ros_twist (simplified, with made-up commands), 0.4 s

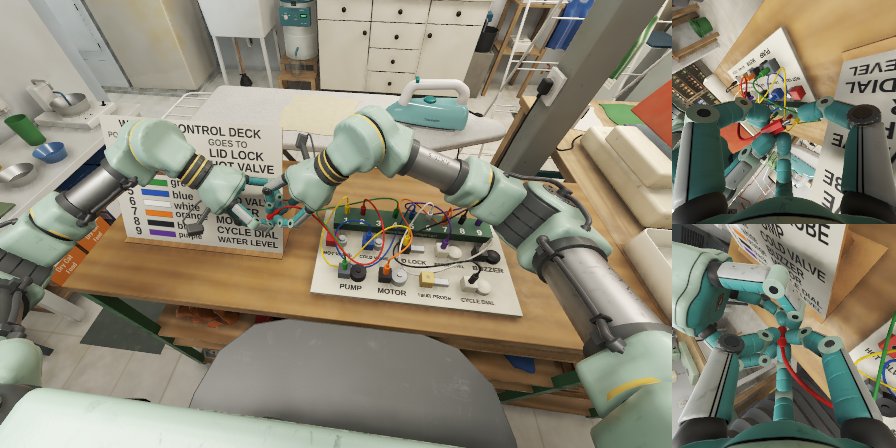R 443 167 1000, -3 68 -74, 0 -74 -68, 7, tips 0 -13 146, 8 5 146, -10 6 146. L 442 181 974, 0 -71 -71, 0 71 -71, 34, tips 0 25 133, 22 -12 133, -22 -12 133. Base. Camera 102 11 1406, 62 7 -78, 12 -99 0

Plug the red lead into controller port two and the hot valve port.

right_twist: {linear: {x: 0.008, y: -0.016, z: -0.005}, angular: {x: -0.11, y: -0.01, z: 0.00}}
right_gripper: {position: 0.006}
right_thumb: {thumb_x: 0.000, thumb_y: 0.000, thumb_z: 0.000}
right_index: {index_x: 0.000, index_y: 0.000, index_z: 0.000}
right_middle: {middle_x: 0.000, middle_y: 0.000, middle_z: 0.000}
left_twist: {linear: {x: 0.000, y: 0.091, z: 0.014}, angular: {x: 0.00, y: 0.00, z: 0.00}}
left_gripper: {position: 0.034}
left_thumb: {thumb_x: 0.000, thumb_y: 0.000, thumb_z: 0.000}
left_index: {index_x: 0.000, index_y: 0.000, index_z: 0.000}
left_middle: {middle_x: 0.000, middle_y: 0.000, middle_z: 0.000}
cmd_vel: {linear: {x: 0.000, y: 0.000}, angular: {z: 0.000}}
